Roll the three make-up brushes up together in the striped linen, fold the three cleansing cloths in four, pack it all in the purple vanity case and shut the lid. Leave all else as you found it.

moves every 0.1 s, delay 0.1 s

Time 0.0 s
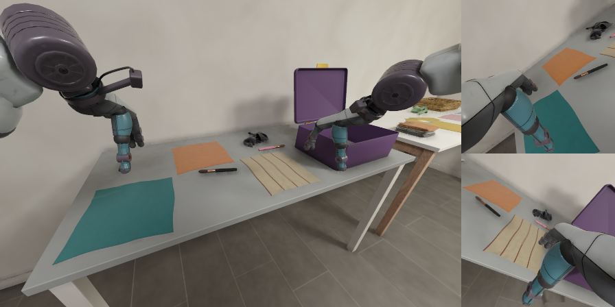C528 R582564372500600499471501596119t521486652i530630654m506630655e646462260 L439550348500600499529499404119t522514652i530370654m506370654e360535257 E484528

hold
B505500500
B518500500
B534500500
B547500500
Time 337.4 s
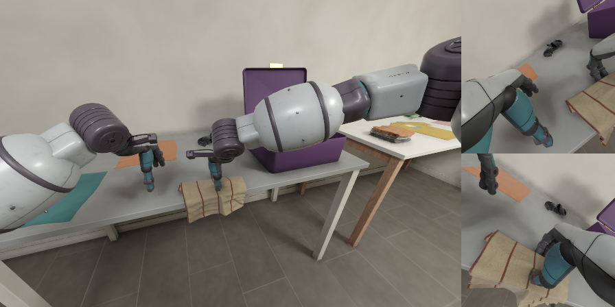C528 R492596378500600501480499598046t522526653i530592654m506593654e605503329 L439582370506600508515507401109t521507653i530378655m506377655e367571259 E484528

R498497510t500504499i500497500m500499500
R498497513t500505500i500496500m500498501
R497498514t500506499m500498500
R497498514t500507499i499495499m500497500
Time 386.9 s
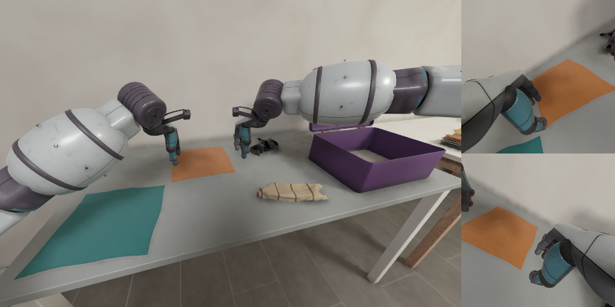C528 R516574400492600501475497597043t521526653i530590655m506590654e628507319 L452574386506600506526504403044t521474653i530410654m506410655e383567280 E484528

hold
hold
R493501510t500498500i500502500m500502501 L497501510t500503500i500498500m500497500
R484502520500499499500t500494500i500505500m500506501 L494503520499499501500t500506500i500494500m500494500
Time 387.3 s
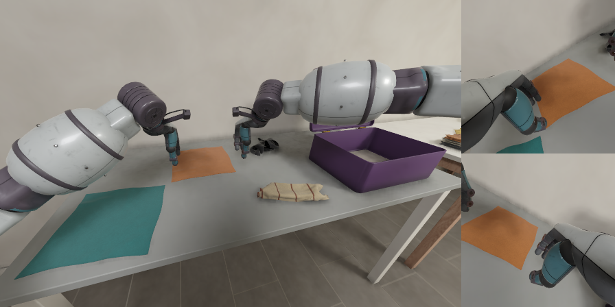C528 R515574401492600501475497597043t521526653i530590655m506590654e628507319 L452574387506600506526504403044t521474653i530410654m506410655e383567280 E484528

R476506530500499497500t500494500i500505500m500506500 L491507530499499502500m500494500
R473510536501499497500i500504500 L491511536499499503500
R474512536501499497500e461505522 L491514536499499503500
R476514534501499498500 L493516533499498503500
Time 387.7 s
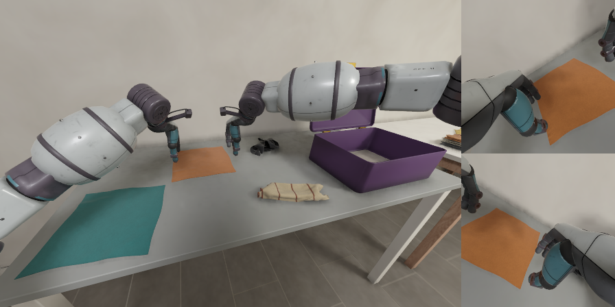C528 R506577414496600501473498596055t521520653i530596655m505596654e615506326 L448577399503600504527503404055t521480653i530404655m506404655e389566284 E484528

R480518531502499498500 L494518530500498503500e514497511
R483520528502499498500 L496520527
R487523523 L497523522
R489525519 L497524517501500501500
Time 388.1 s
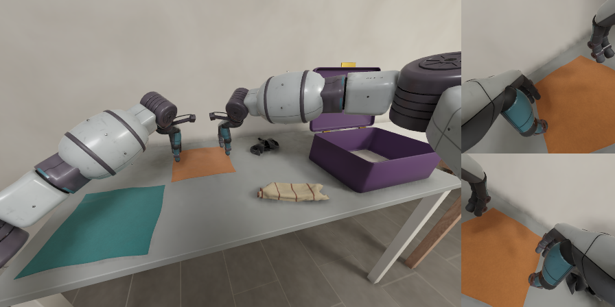C528 R498584426499600501471498596055t521520653i530596655m505596654e600509333 L446585411500600502529502404056t521480653i530404655m506404655e395564290 E484528

R494524514 L498521512
R496519509 L499516508
R499510504501500500500 L499508503
hold
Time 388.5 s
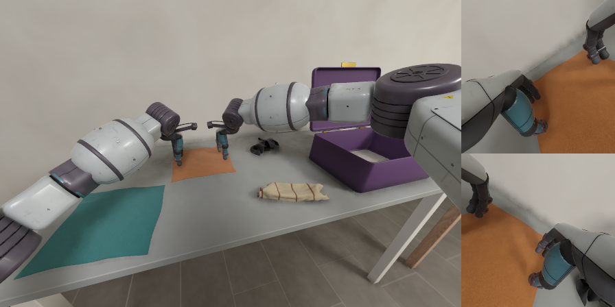C528 R495593431499600502471498596055t521520653i530596655m505596654e594514336 L445593416499600502529503404056t521480653i530404655m506404655e399567291 E484528

L500500500
hold
hold
R500502501 L500502500
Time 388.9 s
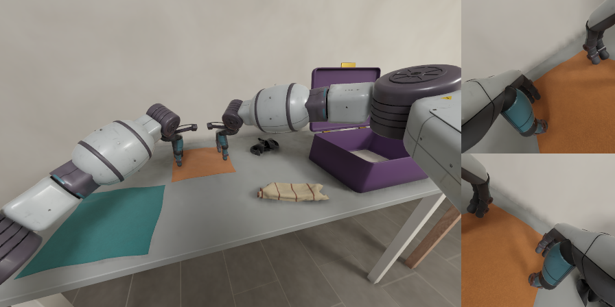C528 R495593431499600503471497596055t521520653i530596655m505596654e593515337 L445593416499600503529503404056t521480653i530404655m506404655e399568291 E484528

R500503500 L500502499
R500503500 L500503500
R500503500 L500503500
R500503500 L500504500
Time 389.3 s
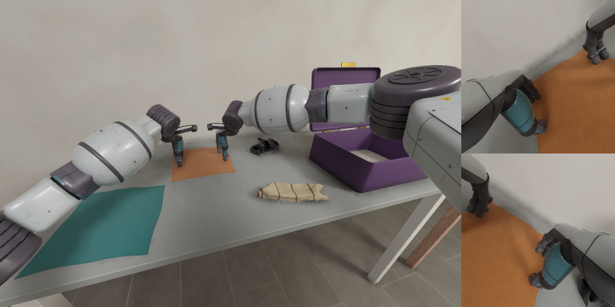C528 R495594431499600503471497596055t521520653i530596655m505596654e593515337 L445594416499600503529503404056t521480653i530404655m506404655e399568291 E484528

R500504500 L500503500
R500503500 L500503500
R500503500 L500503500
R500503500 L500504500
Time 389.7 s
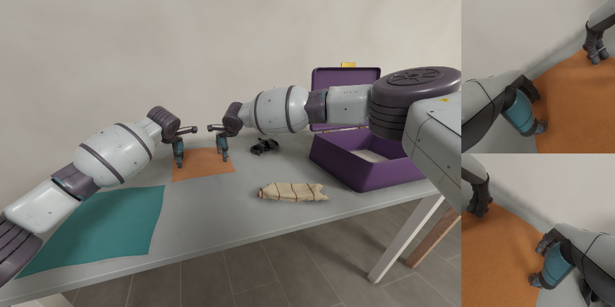C528 R495596431499600503471497596055t521520653i530596655m505596654e593515337 L445596416499600503529503404056t521480653i530404655m506404655e399569291 E484528

R500504500 L500503500
R500500500 L500500500
R500500500
hold
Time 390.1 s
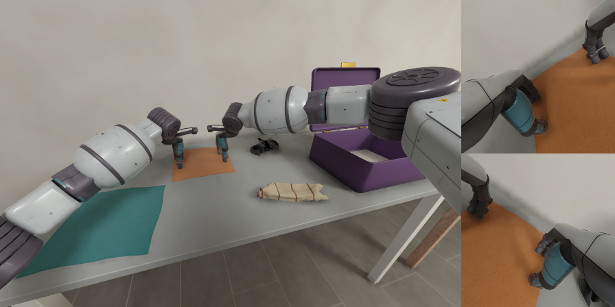C528 R495596431499600502471497596055t521520653i530596655m505596654e593516337 L445596416499600503529503404056t521480653i530404655m506404655e399570291 E484528

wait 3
Rt500501500i500499500m500499500 Lt500499500i500501500m500501500
R500501500 L500501500
R500503500t501501500 L500502500
R500504500 L500503500
R500505500 L500504501
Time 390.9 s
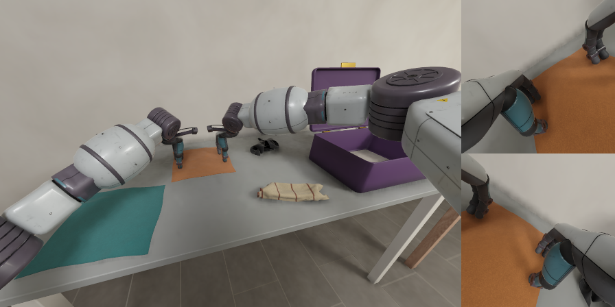C528 R495596431499600502471497596054t521521653i530595655m506595654e593516337 L445596416499600503529503404054t521479653i530404655m506405655e399570291 E484528

L499505501
R500505501t501501500i500498500m500499500 Li500501500m500502500
Rt501502500 Lt500499500m500501499
Rt501507499i500495499m500498499 Lt500493499i500505499m500503499
Rt500502500i500497500m500498500 Lt501485498i500510499m500505499
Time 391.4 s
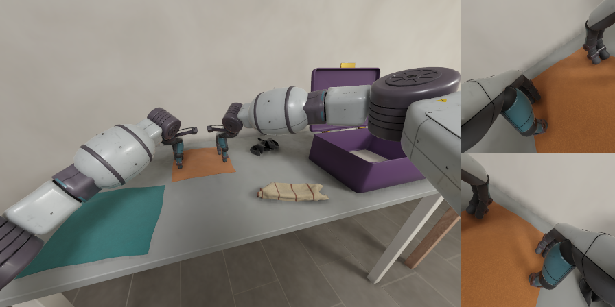C528 R495596432499600502471498596052t521521653i530594655m506594654e593516337 L445597416499600503529503404053t521479653i530405655m506406654e399570291 E484528

Rt500503500i500497500m500499500 L500504501t501481497i500511498m500506499
R500505501501500500500t501510499i500494499m500497500 Lt502480497i500512498m500507499
Rt500501500i500498500m500498500 Lt501486497i500509498m500507499
Rt500504500i500498500m500496500 L499502501t501488497i500509498m500508499
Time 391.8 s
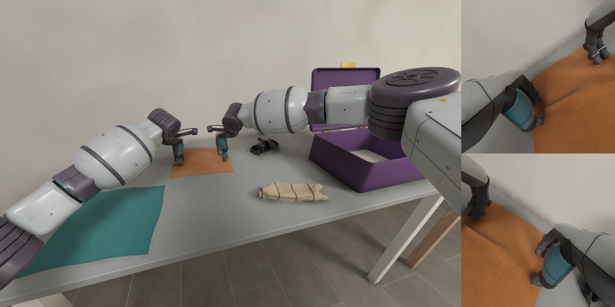C528 R495596431499600502471498596042t521527653i530588654m506592654e593516337 L445597416499600503529503404022t523458650i530419652m506413653e399570291 E484528

R500504501t500502501i500498501m500496501 L499503501t500494499i500506499
Rm500496500 L500503501t500499501i500503501m500504500
Rt500503500i500496500m500495500 L500504501t499504502i500499502
R501505501501500500500t500505500m500496500 Lt499505502m500501501
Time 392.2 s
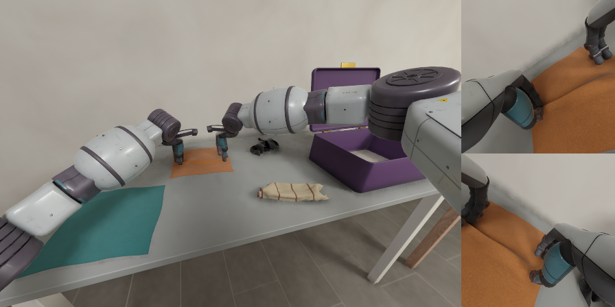C528 R495596431499600502471497596038t521528653i530586655m506587654e593516337 L445597416499600503529503404008t523451649i530426652m506420652e399571291 E484528

Rt500505499i500497499m500499500 L500505500500500500500t499505502m500501501
Rt500501500i500499500m500499500 Lt499506502i500497501
R500505501501500500500t500502500i500497500m500496500 L500505501500500500500
Rt500504500i500497500m500495500 Lt500501501i500501500m500502500
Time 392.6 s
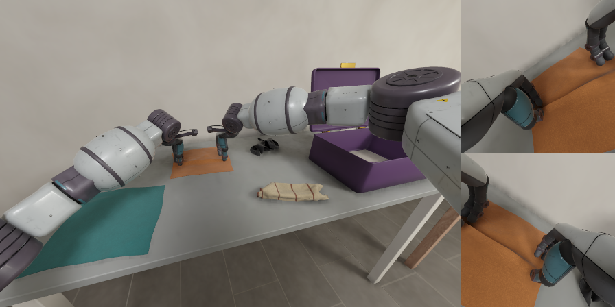C528 R495596431499600503471497596032t521531653i530583654m506584654e593516337 L445597416499600504529504404010t523453650i530425653m506421653e398571290 E484528

Ri500496500m500495500 L500505500500500500500t500496500i500504500m500503500
R500505502501500500500t500504500i500496500m500496500 Lt501488497i500509498m500506499
Rt500504500i500496500m500496500 Lt501486495i500511496m500507498
R500505501501500501500t500504500i500496500m500497500 L500505501500500500500t501488496i500509497m500507499
